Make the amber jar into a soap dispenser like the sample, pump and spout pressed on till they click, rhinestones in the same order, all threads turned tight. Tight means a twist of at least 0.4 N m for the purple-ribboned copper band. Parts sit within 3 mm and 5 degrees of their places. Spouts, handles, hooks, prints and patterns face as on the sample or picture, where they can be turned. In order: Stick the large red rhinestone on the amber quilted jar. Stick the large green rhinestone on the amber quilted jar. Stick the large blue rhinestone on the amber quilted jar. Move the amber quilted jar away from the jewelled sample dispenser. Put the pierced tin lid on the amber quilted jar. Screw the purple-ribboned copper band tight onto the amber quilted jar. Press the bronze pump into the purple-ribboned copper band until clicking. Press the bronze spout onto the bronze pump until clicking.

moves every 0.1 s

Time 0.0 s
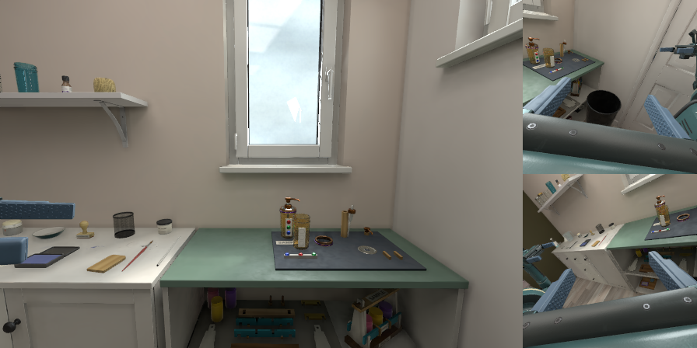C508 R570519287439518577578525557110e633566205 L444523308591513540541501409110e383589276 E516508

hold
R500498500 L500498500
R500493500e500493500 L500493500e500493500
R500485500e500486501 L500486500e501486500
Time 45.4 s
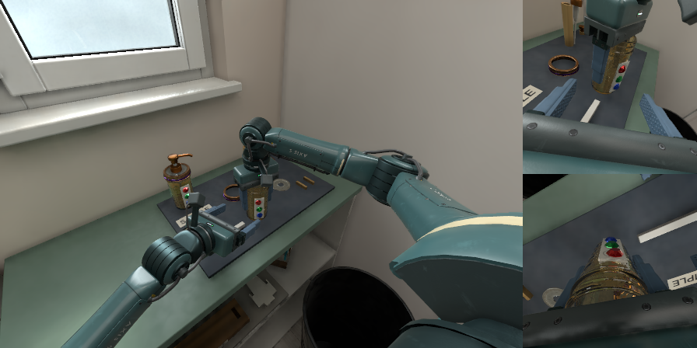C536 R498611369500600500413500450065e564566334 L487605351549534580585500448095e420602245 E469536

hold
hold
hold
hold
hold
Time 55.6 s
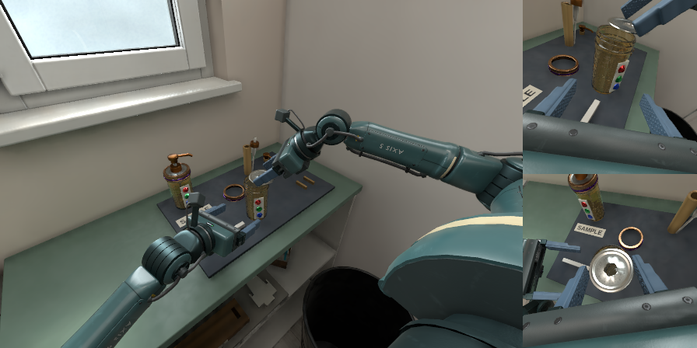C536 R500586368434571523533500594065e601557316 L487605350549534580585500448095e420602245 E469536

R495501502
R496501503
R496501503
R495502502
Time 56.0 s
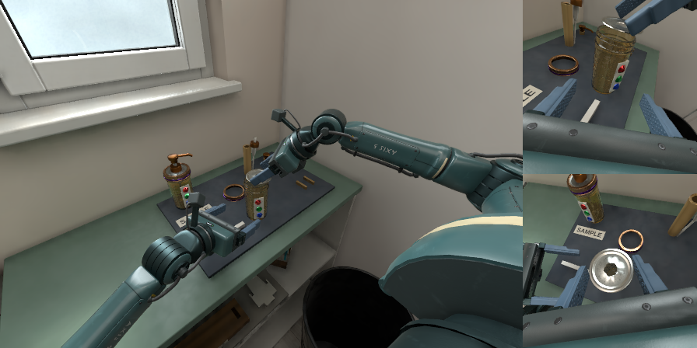C536 R498586369434571523533500594065e599558317 L487605350549534580585500448095e420602245 E469536

R496502502
R497503501
R497504501
R498504500
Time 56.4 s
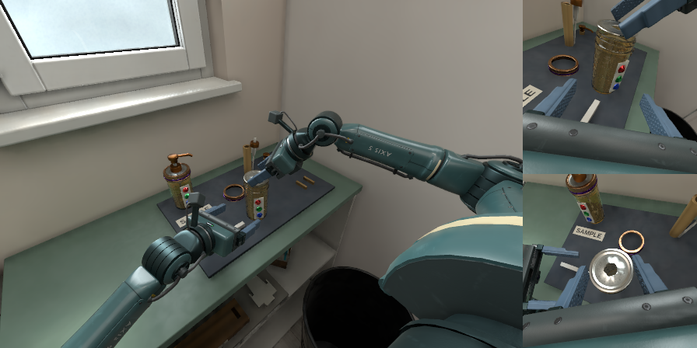C536 R497588370434571523533499594065e597560318 L487605350549534580585500448095e420602245 E469536

R499504500
R499504500
R498504500
R498504501
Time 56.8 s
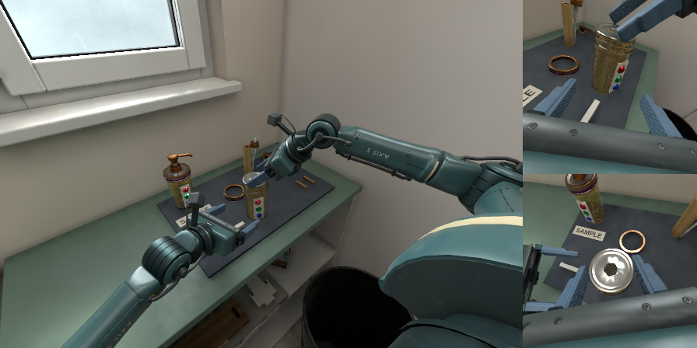C536 R496589370433571524533500594065e597560318 L487605350549534580585500448095e420602245 E469536

R501500500
hold
R500500501
hold
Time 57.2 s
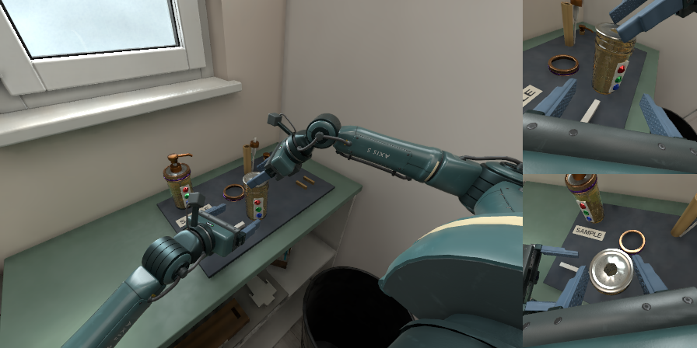C536 R496589370434571523533500594065e597560318 L487605350549534580585500448095e420602245 E469536

hold
hold
R500500500500500500508
hold
hold
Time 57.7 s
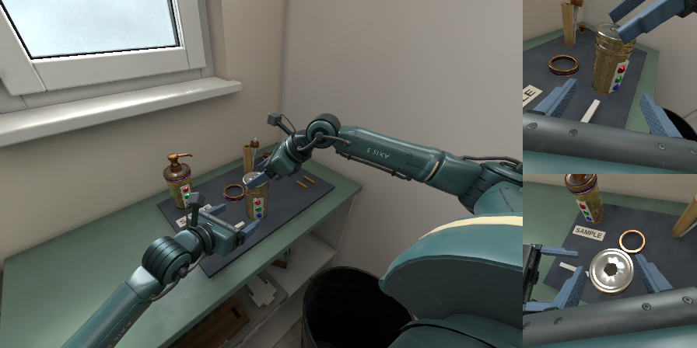C536 R496589370434571523533500594073e597560318 L487605350549534580585500448095e420602245 E469536

hold
R500498501
R499493502499501499500
R495491506497502497515
R490492512494504493500
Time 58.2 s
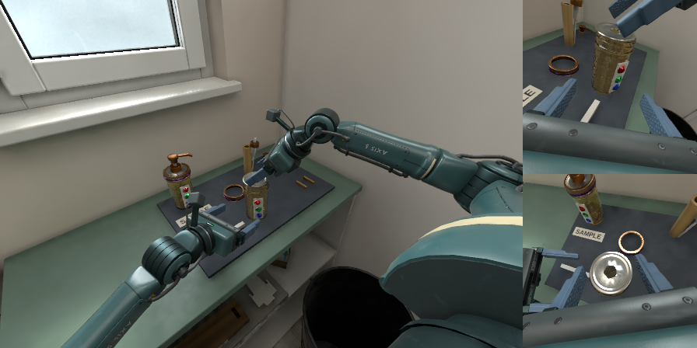C536 R495586371435573523534501594077e594561320 L487605350549534580585500448095e420602245 E469536

R485498519491507489500
R481505525489509486500
R479513527487511483500
R479521527487512481500
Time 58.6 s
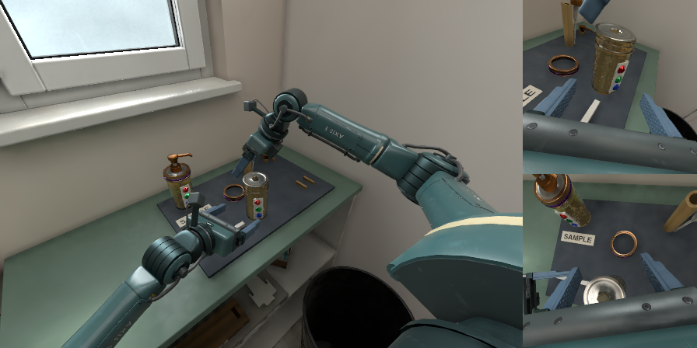C536 R488588381454587516547508588088e573563332 L487605350549534580585500448095e420602244 E469536

R481529524488513481500
R484535521489514480500
R488537517491514480500
R492535512493513482500
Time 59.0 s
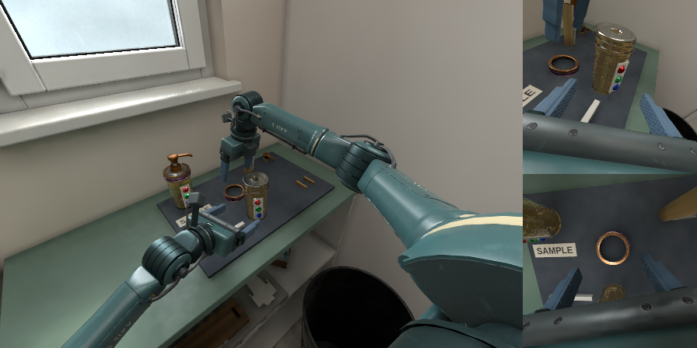C536 R481599389480598507563508577088e546560337 L487605350549534580585500448095e420602244 E469536

R496529507495510486500
R498521504496507490500
R500512502498504494500
R500506501
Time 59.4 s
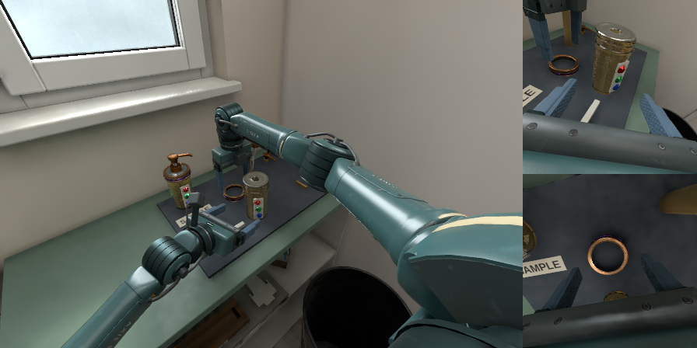C536 R479610391499600500574501567088e531559336 L488605350549534580585500448095e420602244 E469536

hold
hold
R499506499500500500496
R498513499
